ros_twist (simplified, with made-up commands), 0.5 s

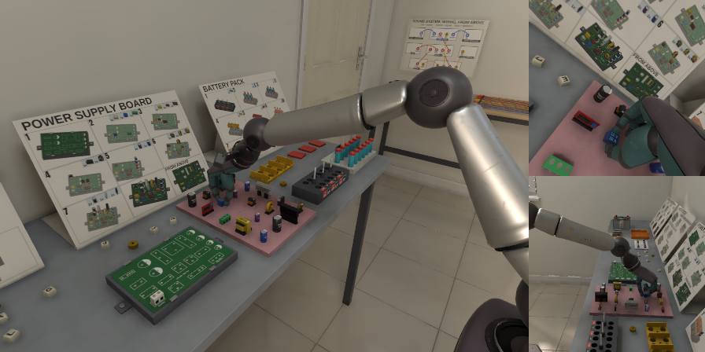R 743 28 808, 1 0 -100, 100 6 1, 6, tips 15 31 125, 16 60 125, 7 44 74, -10 40 66, -22 39 59. Base. Camera 182 515 1251, 58 -68 -45, -76 -65 2

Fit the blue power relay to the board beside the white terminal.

twist: {linear: {x: -0.002, y: 0.002, z: 0.029}, angular: {x: 0.00, y: 0.00, z: 0.00}}
gripper: {position: 0.000}
thumb: {thumb_x: 0.002, thumb_y: 0.020, thumb_z: -0.006}
index: {index_x: 0.004, index_y: -0.021, index_z: -0.008}
middle: {middle_x: 0.000, middle_y: 0.000, middle_z: -0.011}
ring: {ring_x: 0.000, ring_y: 0.000, ring_z: -0.011}
little: {little_x: 0.000, little_y: 0.002, little_z: -0.006}
cmd_vel: {linear: {x: 0.000, y: 0.000}, angular: {z: 0.000}}
